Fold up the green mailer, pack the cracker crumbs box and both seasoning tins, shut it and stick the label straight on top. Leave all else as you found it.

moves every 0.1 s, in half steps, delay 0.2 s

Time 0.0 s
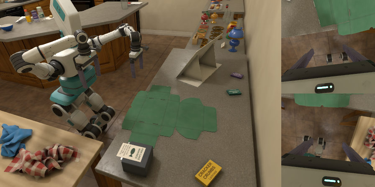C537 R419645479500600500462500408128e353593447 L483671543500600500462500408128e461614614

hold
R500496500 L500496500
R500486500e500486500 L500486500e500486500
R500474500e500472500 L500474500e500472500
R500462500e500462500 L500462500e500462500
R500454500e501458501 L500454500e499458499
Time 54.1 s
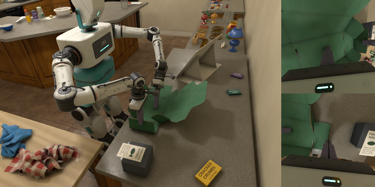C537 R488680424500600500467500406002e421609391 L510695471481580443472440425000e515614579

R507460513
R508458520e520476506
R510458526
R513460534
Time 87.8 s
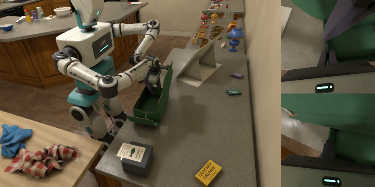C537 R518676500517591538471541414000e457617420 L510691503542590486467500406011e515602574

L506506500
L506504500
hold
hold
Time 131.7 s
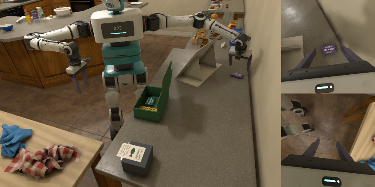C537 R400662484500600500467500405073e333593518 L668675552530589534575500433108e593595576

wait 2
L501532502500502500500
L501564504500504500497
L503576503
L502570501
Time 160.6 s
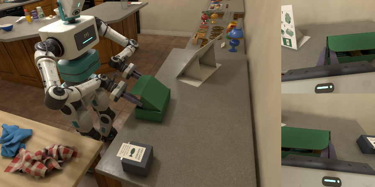C537 R491670451584546470464504407002e400619407 L502666506584546470468496405014e473638596

L554476524539552513500
L548466500553558517508
L531462496554560518500
L513460496556562520508
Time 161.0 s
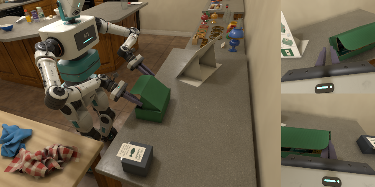C537 R491670451584546470464504407002e400619407 L511663513570558457442510419027e476623615

R500500500 L496460496557564518500
L481464485557564518511
L470468467554560518500
L460476444547554517511
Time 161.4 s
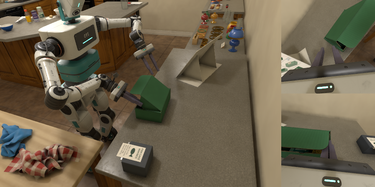C537 R491670451584546470464504407002e400619407 L513654512540583461411526463044e482600615

L453488421538542512500e517460363
L450498405531534510511
L448500401529532509500
L452512408526530508506
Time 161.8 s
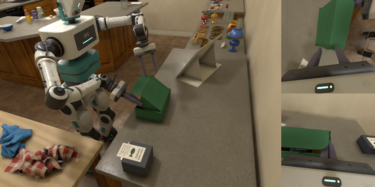C537 R491670451584546470464504407002e400619407 L503650495517597482402519510068e488588582

L461536424521526505500
L474548448514516504500
L491536475506506500500
R503494506501500501512 L498528491499502499500
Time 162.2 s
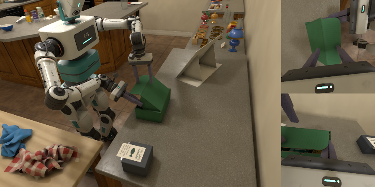C537 R491671450584545470464504407002e400619407 L495655479509600497405510531074e482589556

R505492506503498503500
R492484510e502486496
R466470520e497484494
R451464509501492504500e463474474
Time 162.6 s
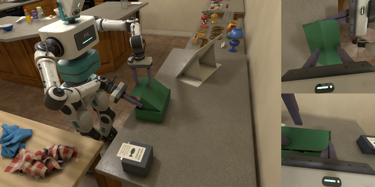C537 R491671450585544470465504407002e399620407 L494656478509600498406509533074e481590555

R458474462501480504500e406446450
R476492435507476510507e386430449
R498502448518484526500e427426467
R514510468525492539500
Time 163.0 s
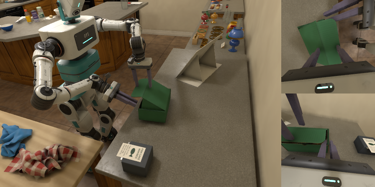C537 R482666446586545478473503404021e390614402 L494658478509600497406509532074e481591555

R520510477526494541506
R518512478526494541500
R517512477526494541500
R518512481526494541507
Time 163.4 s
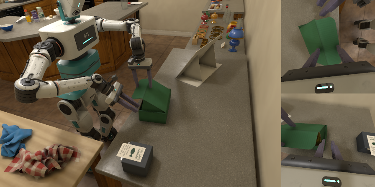C537 R485668439572569494478514403027e381600397 L495658478510599497406510532074e481591555

R519512485525494542500e552490513
R519516488526494544500e561514517
R516520497529492544506e570522523
R517520504528492542500
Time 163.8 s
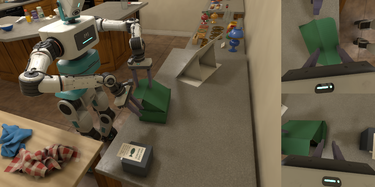C537 R490670434547587511476525406034e388594398 L495658478510599497406511532074e481591555

R519522509525494539500
R518524514522494534500
R515526519513498520500
R509530522
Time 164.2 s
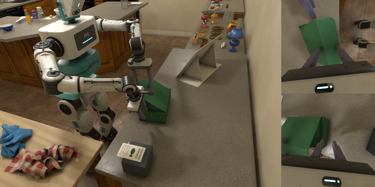C537 R494675435517593532472536411040e406598406 L495658478510599497406511532074e481591555

R505526512
R501524504499500499500
R500528500 L501502499
R500532500
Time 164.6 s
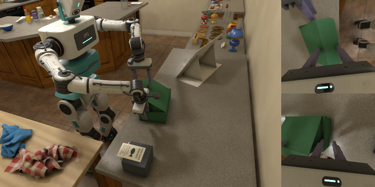C537 R496679439512592536470538412040e414602411 L494658478510599497406511532074e481591555

hold
R500532500
hold
hold
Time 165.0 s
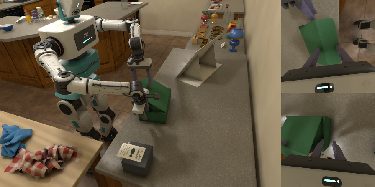C537 R496679439512592538471540413040e414603411 L494658478510599497406511532074e481591555

hold
R500532500
hold
L506502497
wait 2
R500528500
R499512499
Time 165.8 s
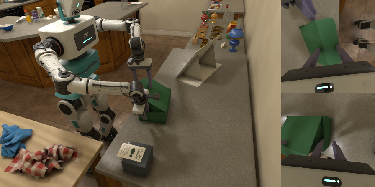C537 R496679439512592538471540413040e414603411 L494658478510599497406511532074e481591555

R500496497493500501500
R509494489494492500500
R518498481497484500500
R515512487497488500500
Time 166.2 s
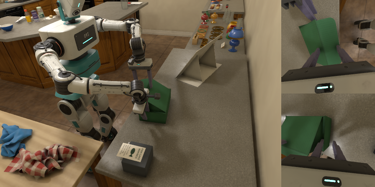C537 R496679439511592537472538412040e414602411 L495659478510599497406511532074e481591555

R505524493
R499522496
R499526496
R499526496499500501500e506502503
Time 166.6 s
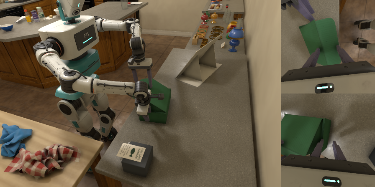C537 R498680437509592537479538410040e418603415 L495658478510599497406511532074e481591555

R499526496
hold
hold
L515508484497490494500
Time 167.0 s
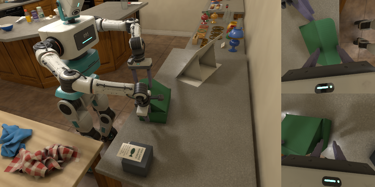C537 R498680437510592539479540411041e419603415 L495658478510599497406511532074e481591555

L524516470495480486500
L524522476497486481500
L516524488495496483500
L516520494494500484500e504494507
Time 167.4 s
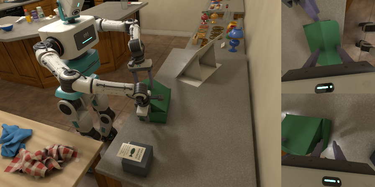C537 R498680437510592539479540411041e419603415 L497660475517598496404518523074e480591552

L519514494495500486500e503494506
L523506493498500486500
L526502493498500486500
L526502493498500489500
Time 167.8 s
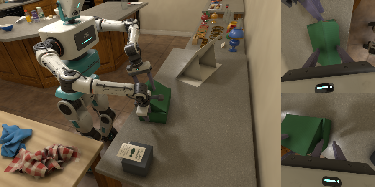C537 R498680437510592539479540411041e419604415 L500663473529596493407529522074e480591553

L527504494498500491500
L524508494497500494500
L520512495
L513520496500498500500
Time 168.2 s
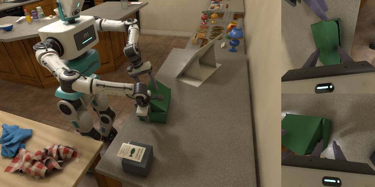C537 R498680437510592539479540411041e419604415 L504663472535593491410536522074e480591552

L504526499503500503500
L501528501503500506500
L500530503502500511505
L499530501503500516500
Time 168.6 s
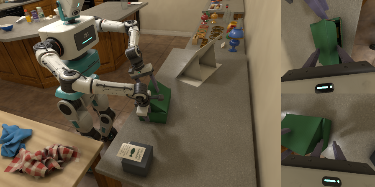C537 R498680437510592539479540411041e419604415 L505667472534594492409535522074e480593552

L497528500505500517511
L490522501505500514500
L483518505502500511500
L477518505504500513500
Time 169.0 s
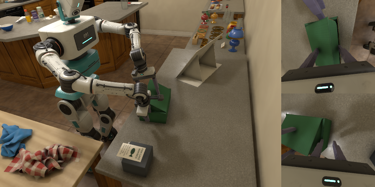C537 R498680437510592539479540411041e419604415 L504671473524597494406525523086e479597550

L473518506505500514504
L470520506504500513500
L470524506501500510500
L474526504501500507500
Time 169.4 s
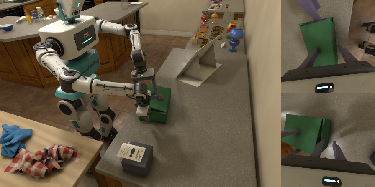C537 R498680437510591539479540411041e419604415 L500674474517598496404518523091e479598550

L479524503e500504503
L483524502
L489522502
hold
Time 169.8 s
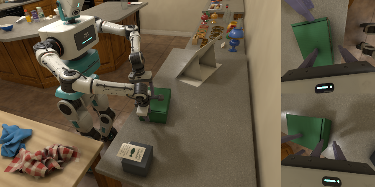C537 R498680437510592539479540411041e419603415 L495678475515599496404515523090e479600551

hold
R493468477 L497460500
R485418457490498501497 L497420500
R474424445472484487500 L500432500
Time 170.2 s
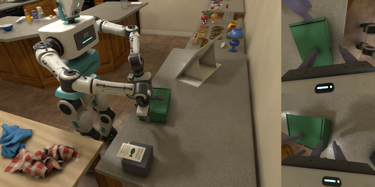C537 R498679436509592539479540411040e419603415 L494679475515599497404515523090e479601551

R456470440452468476497 L499476501
R449498435442458469500e409466447
R447502432439454466500e396474451
R445500434438454467500e393488459
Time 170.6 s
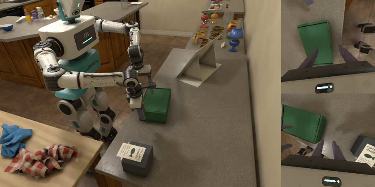C537 R491668424517597516498516401037e408595407 L494668475514599497404514523090e480595552

R445498434438454467497e391498469
R448500434438452467500
R447502435439454466500 L500500500
R451498439444456467500
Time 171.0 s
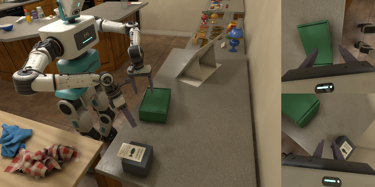C537 R479668409542589481530467411034e385591398 L494668475513599497404514523090e480595552

R455496444448460472500
R462498448452466473497
R468498459460472480500
R473498465465476483500
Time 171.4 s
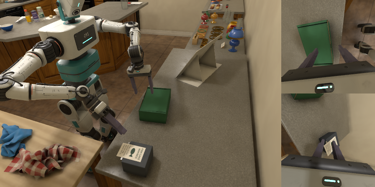C537 R468667396569564467541427445031e358595397 L494668475514599497404514523090e480595552

R478498466468478483500
R476500468471478483500
R477498469472480484500
R480498478476482489500
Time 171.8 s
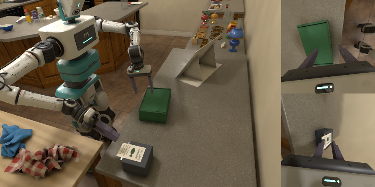C537 R461667387584543467536410476031e343596400 L494668475514599497404514523090e480595552

R491498490486488494500
hold
R500500500499500499500
hold
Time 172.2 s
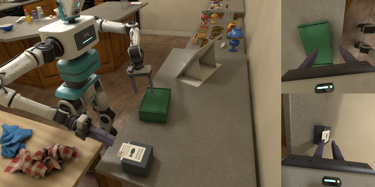C537 R459667384589535471533406489031e341595401 L494668475514599497404514523090e480595552

hold
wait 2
R503498500 L499500501
hold
L499500501
